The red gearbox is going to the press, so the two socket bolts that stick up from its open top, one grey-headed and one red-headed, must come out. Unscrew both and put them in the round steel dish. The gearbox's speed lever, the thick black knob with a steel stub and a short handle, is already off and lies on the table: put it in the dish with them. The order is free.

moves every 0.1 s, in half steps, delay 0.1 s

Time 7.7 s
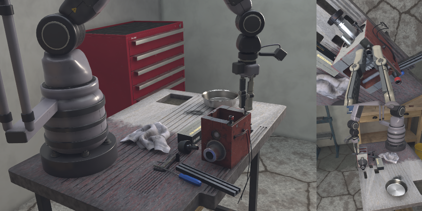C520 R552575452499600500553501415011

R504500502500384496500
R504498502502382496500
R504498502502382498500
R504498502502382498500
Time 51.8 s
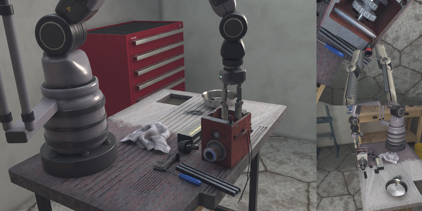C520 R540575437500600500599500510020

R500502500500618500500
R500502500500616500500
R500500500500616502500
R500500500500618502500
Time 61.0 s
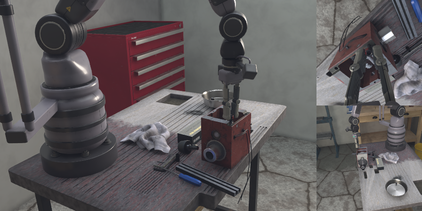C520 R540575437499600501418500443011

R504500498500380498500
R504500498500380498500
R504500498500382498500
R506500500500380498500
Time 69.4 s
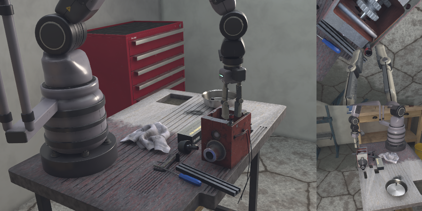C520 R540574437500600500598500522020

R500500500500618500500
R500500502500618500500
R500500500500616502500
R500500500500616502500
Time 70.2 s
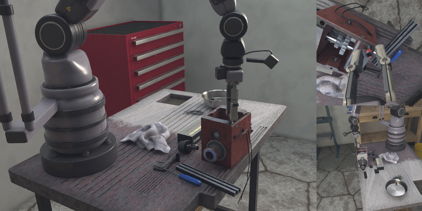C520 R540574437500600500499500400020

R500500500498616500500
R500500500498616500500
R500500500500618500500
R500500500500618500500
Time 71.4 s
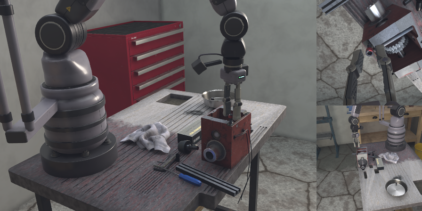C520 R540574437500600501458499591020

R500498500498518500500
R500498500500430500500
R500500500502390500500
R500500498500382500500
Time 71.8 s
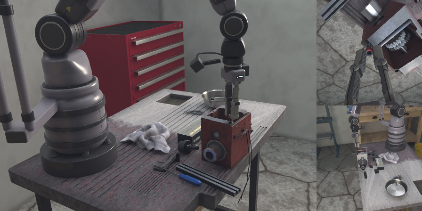C520 R540574437500600500452500588011

R500500498500382498500
R500500498500382498500
R502500496500382500500
R502500496500380500500
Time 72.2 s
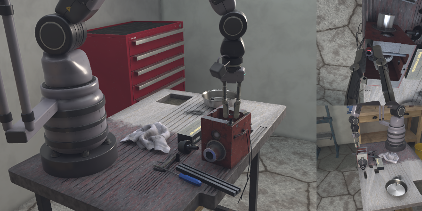C520 R540574437500600500402500517011

R502500496500380498500
R502500496500382498500
R504500496500382498500
R504500498500380498500
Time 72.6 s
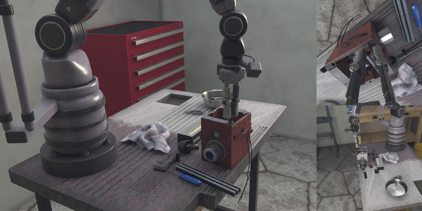C520 R540574437499600500425500434011

R504500498500382498500
R506500498500382498500
R506500498500380498500
R506500500502380496500
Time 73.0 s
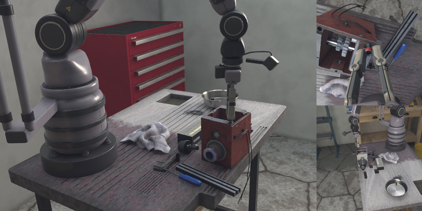C520 R539574437499600500505500400011

R506500500502382496500
R506500500500382498500
R504500500500380498500
R504498502502382498500
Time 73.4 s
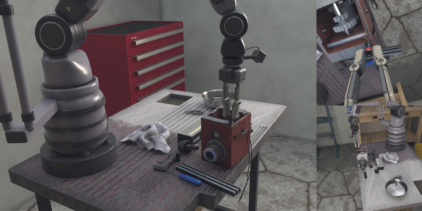C520 R540574437499600500582501442011

R504498502502382498500
R504498502502380498500
R502498502502380498500
R502496502502382498500
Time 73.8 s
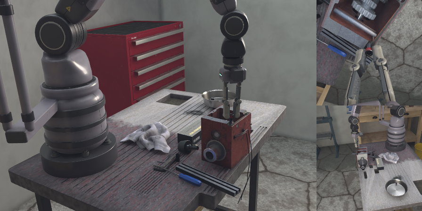C520 R540574437499600500596501528011

R502496502502382498500
R502496502500390498500
R500496502500432498500
R500496500502476498500
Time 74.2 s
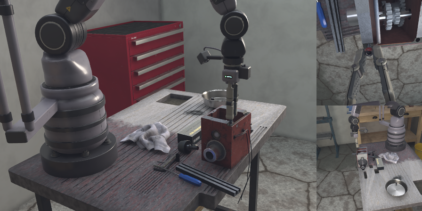C520 R540574437500600500545501589011

R500496500502496500500
hold
hold
R500498500500500500510
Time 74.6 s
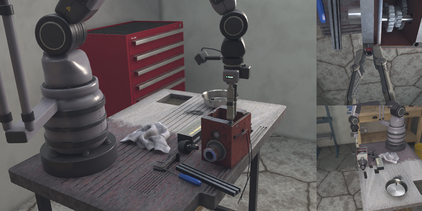C520 R540574437500600500541500591011

R500500500500508500509
R500500500500550500500
R500502500500594502500
R500502500500614502500
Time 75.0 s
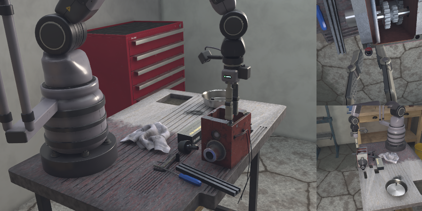C520 R540574437500600500563500577020

R500500500500618500500
R500500500498618500500
R500500500500618502500
R500500500500616502500
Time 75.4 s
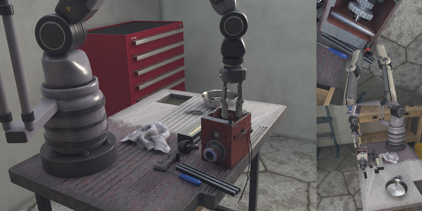C520 R540574437500600500600500499020

R500500500500616500500
R500500500500618500500
R500500500500618502500
R500500500500618502500
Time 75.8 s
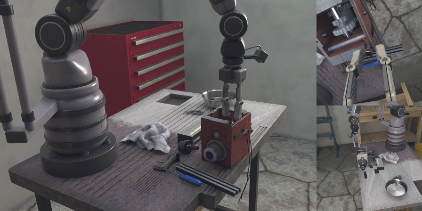C520 R540574437500600500562500421020

R500500500500618502500
R500500500498616500500
R500500500498616500500
R500500500500618500500
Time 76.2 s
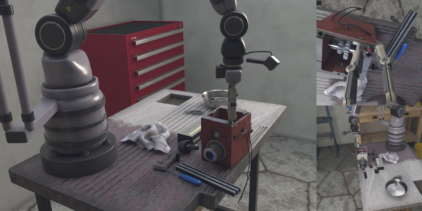C520 R540574437500600500477500403020

R500500500500618500500
R500500500500618500500
R500500500500618502500
R500500500500618502500
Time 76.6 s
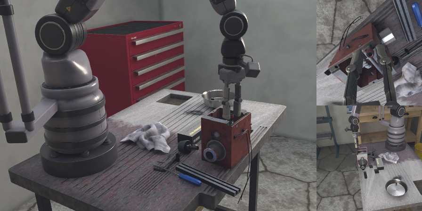C520 R540574437500600500409500458020

R500500500500618500500
R500500500500618500500
R500500500500616500500
R500500500498616500500
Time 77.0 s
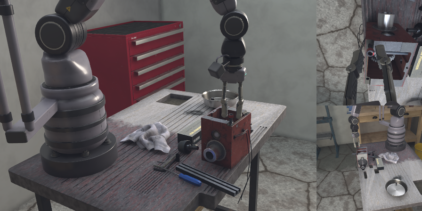C520 R540574437500600501410499544020

R500500500498618500500
R500500500500618500500
R500500500500602500480
R500500500500518500500
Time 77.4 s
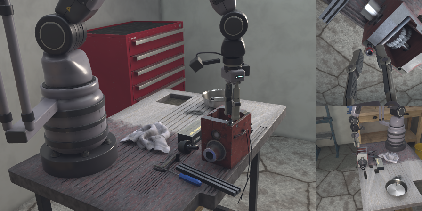C520 R540574437500600500477500597020

R500500500500430500500
R500500500500390500500
R500500498500382500500
R500500498500382500500
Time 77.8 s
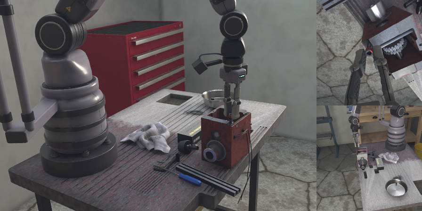C520 R540574437500600500434500575011

R500500496500382498500
R502500496500380498500
R502500496500382500500
R502500496500382500500
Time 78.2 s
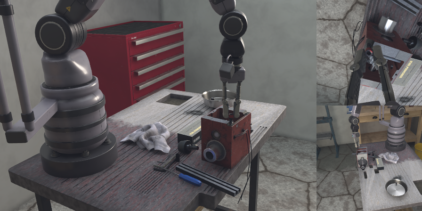C520 R540574437500600500400500495011

R504500496500380498500
R504500496500380498500
R504500496500382498500
R504500498500382498500
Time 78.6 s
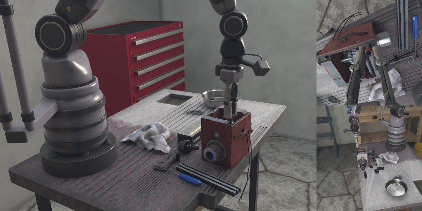C520 R539574437499600500442500418011

R506500498500382496500
R506500498502382496500
R506498498502382498500
R506498500500380498500
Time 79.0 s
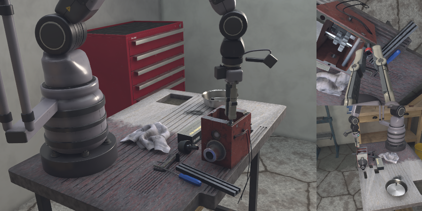C520 R539574437499600501527501404011

R506498500500380496500
R504498500502382496500
R504498502502382498500
R504498502500382498500
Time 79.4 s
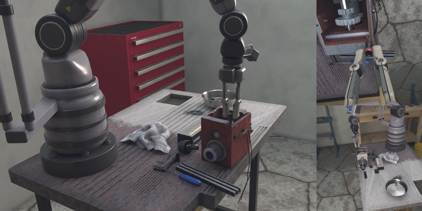C520 R540574437499600501592501462011

R504496502500382498500
R502496502502382498500
R500498500502382498500
R500500500500382498500
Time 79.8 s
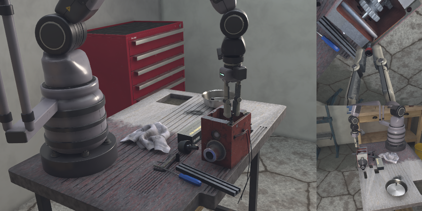C520 R540573437500600501587500548011

R500498500500390500500
R500498500500432500500
R500500500500476500500
R500500500500496500500
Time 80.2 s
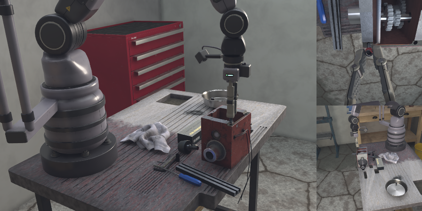C520 R540573437500600500541500591011

hold
hold
R500492502
R500482506500502500500
R501476522500506500500
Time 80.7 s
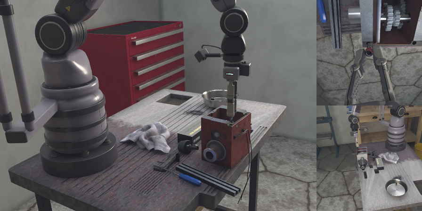C520 R540572437500600500541500591011

R505476544500510500500
R508484568500514500500
R512492586500518500500
R514502596500522500500
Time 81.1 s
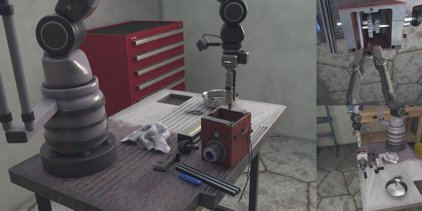C520 R542568449500600500549500587011

R514510598500524500500
R514518598502524500500
R512522598502524500500
R512524598500526500500
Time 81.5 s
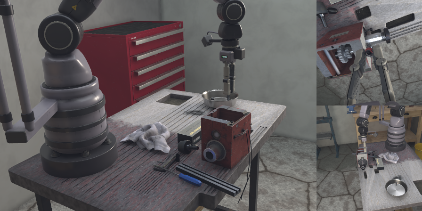C520 R545570471500600500564500577011

R514524598500526500500
R514524598500526500500
R512524596500528500500
R512524596500530500500
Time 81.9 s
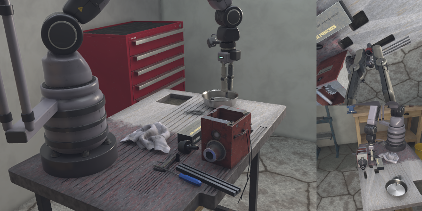C520 R547576493500600500578500563011

R514522598502530500500
R514522598502532500500
R514524596500532500500
R512526592500528500500
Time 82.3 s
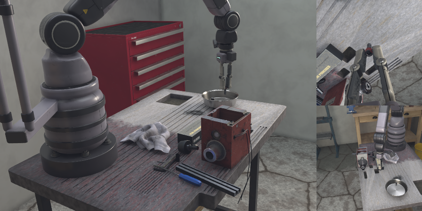C520 R551581515500600500591500542011

R510526588500524500500
R510526574500516500500
R509528560502508500500
R507524542502502500500
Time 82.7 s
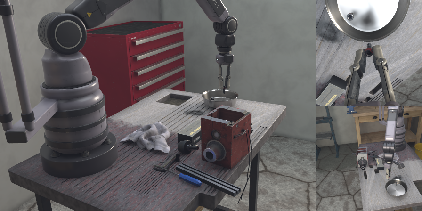C520 R553587533500600500596500528011

R503518526500498500500
R502510512
hold
hold
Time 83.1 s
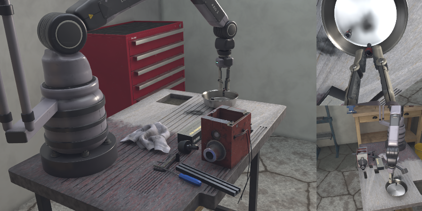C520 R553591538500600500596500528011

hold
R502506500
R502514500
R502522500
R500528500
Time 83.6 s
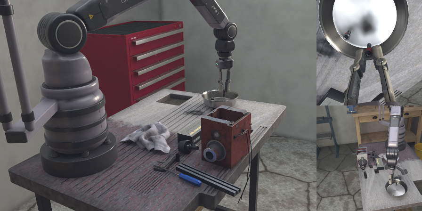C520 R554593538500600500596500528011

R500526498
R502520498
R502516500
R500510500500498500510
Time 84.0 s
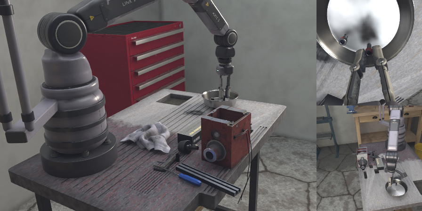C520 R554598538500600500596500528011

hold
R500502500500500500500
hold
hold
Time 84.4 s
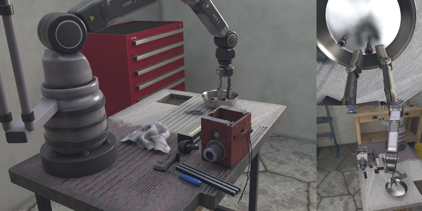C520 R554599538500600500596500529021

hold
R498484498500502500500
R496466494500506500507
R489458478500520500500
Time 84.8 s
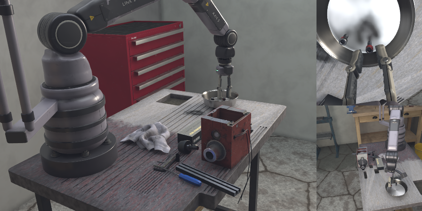C520 R554597537500600500596500528021

R479458457500538500500
R472466435500560500500
R462476417498576500500
R456486407498584500500
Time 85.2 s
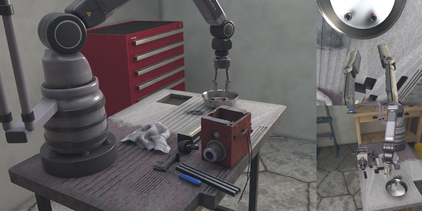C520 R548588526500600501600500492028

R454490405500588500500
R454492403500590500500
R454494403498592502500
R454496403498594502500
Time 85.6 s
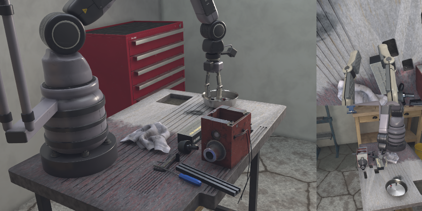C520 R538586505501600500573500431028

R454496403500596500500
R454496403500598500500
R456496403500598500500
R456498405498594500500
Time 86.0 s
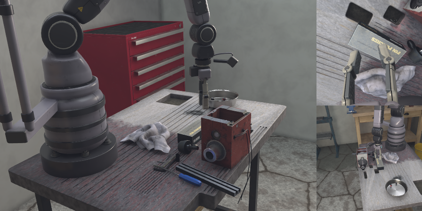C520 R528585483501600500507500400028

R456500409498590502500
R460504419500574502500
R466508429500556500500
R475510445500534500500
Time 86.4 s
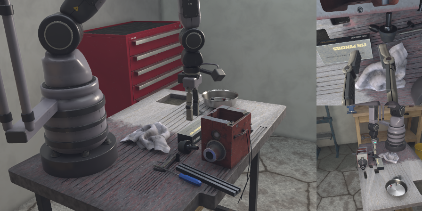C520 R519585464500600500447500415028

R485510464500518500500
R492506482
hold
hold
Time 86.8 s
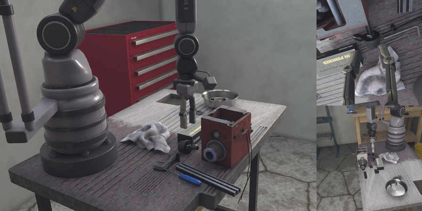C520 R516587457500600500437500423028

hold
R502506498500500494500
R502510496500500488500
R504514494498502482500
R508518490499502478500
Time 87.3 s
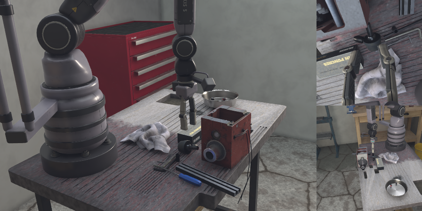C520 R516588457505600500437503423028

R506524488499500476500
R506530490499500476500
R506534492499500478500
R504538494498502484500
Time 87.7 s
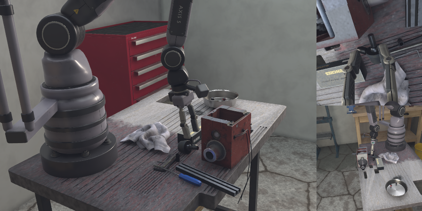C520 R517593455522597499438514423028

R504538496500502490500
R502536498500500494500
R502528498
R500518500
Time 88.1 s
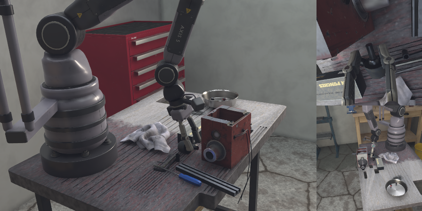C520 R518601454531595499439519423028

R500508500
hold
R500500500
hold
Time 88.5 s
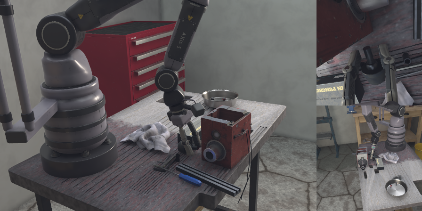C520 R518604454531595499439519423028

R500500500500500500472
hold
hold
hold
hold
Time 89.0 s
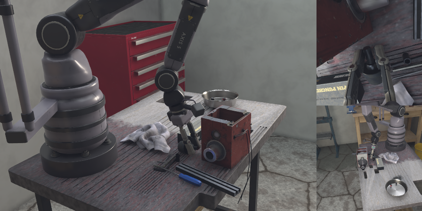C520 R518604454531595499439519423012

hold
R500498500
R500490500
R500478502
